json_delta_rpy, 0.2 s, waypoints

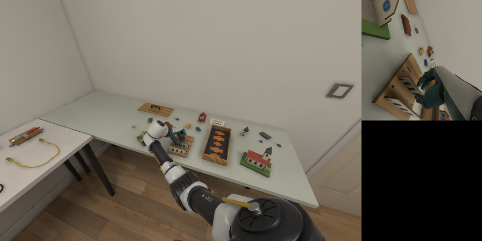R 515 -451 56, -43 -31 -85, 51 -86 6, 16, tips 15 31 124, 24 62 125, 6 62 126, -10 41 66, -22 39 59. Base. Head -40 34. Camera 82 -61 649, 60 -53 -60, -64 -76 3

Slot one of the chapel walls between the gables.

{"arm": {"position": {"x": 0.2, "y": -0.3, "z": -10.1}, "rotation": {"roll": 0.0, "pitch": -0.1, "yaw": 0.0}, "grip": 0.08, "thumb": {"thumb_x": 0.0, "thumb_y": 4.0, "thumb_z": 0.0}, "index": {"index_x": 0.0, "index_y": -5.0, "index_z": 0.0}, "middle": {"middle_x": 0.0, "middle_y": -6.0, "middle_z": 0.0}, "ring": {"ring_x": 0.0, "ring_y": 0.1, "ring_z": -0.5}, "little": {"little_x": 0.3, "little_y": 0.0, "little_z": -0.5}}, "base": {"forward": 0.0, "left": 0.3, "turn_left": 0.1}}
